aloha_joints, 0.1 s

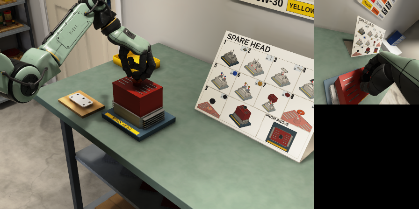R joints -24 37 77 -35 -99 60, 730 168 186, 0 0 -100, 69 -73 0, 28, tips 20 33 148, 31 79 150, 8 81 150, -14 48 79. Torso joints 752. Base. Camera 111 -810 785, 49 69 -53, 81 -58 0
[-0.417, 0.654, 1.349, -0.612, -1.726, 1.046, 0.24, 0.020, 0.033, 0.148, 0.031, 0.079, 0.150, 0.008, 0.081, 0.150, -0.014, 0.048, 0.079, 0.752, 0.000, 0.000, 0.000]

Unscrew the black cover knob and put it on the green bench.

[-0.369, 0.572, 1.500, -0.464, -1.601, 0.707, 0.10, 0.021, 0.057, 0.141, 0.030, 0.068, 0.147, 0.007, 0.070, 0.146, -0.014, 0.048, 0.076, 0.752, 0.000, 0.000, 0.000]
